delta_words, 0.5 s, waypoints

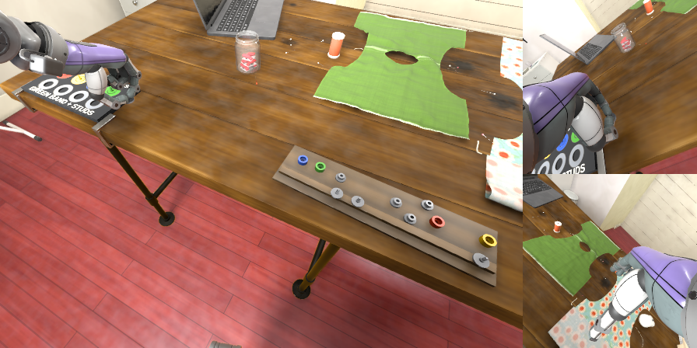R 421 44 239, 0 100 0, 20 0 98, 96, tips 15 -12 123, 21 106 124, 4 106 125, -13 107 122. L -260 303 390, 3 100 7, -40 8 -91, 0, tips 17 -37 106, 19 -54 107, 6 -44 70, -10 -41 62. Base. Head 11 55. Camera 355, 0 82 57, 100 0 0

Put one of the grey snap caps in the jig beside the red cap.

R right 0 L left 112 away 52 ccw 9t500500500i500500500m500500500r500500500 B500500500
